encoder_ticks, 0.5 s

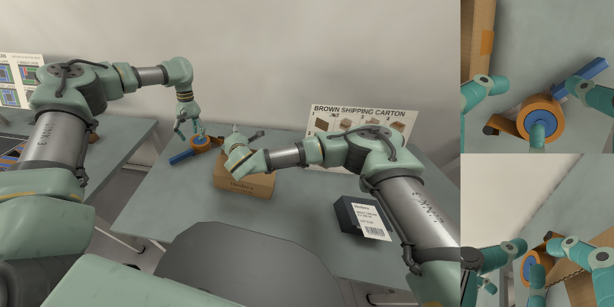R joints 89 3 -107 107 43 -97 -47, 580 126 193, 88 29 -37, -35 -12 -93, 24, tips 0 -20 147, 17 10 146, -17 10 147. L joints 106 38 -114 71 146 -104 15, 564 302 181, -13 -6 -99, -69 72 5, 64, tips 0 40 147, 35 -20 147, -34 -20 147. Torso joints 315. Base. Head 14 45. Camera 106 22 592, 68 17 -71, 25 -97 0
3055,2087,833,3267,2539,940,1511,24,0,-20,147,17,10,146,-17,10,147,3257,2485,747,2859,3707,863,2219,64,0,40,147,35,-20,147,-34,-20,147,315,0,0,2048,2210,2562

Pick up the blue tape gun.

3055,2087,833,3267,2539,940,1511,24,0,-20,147,18,10,146,-18,10,147,3273,2495,664,2857,3669,937,2596,64,0,40,147,35,-20,147,-35,-20,147,315,0,0,2048,2210,2562
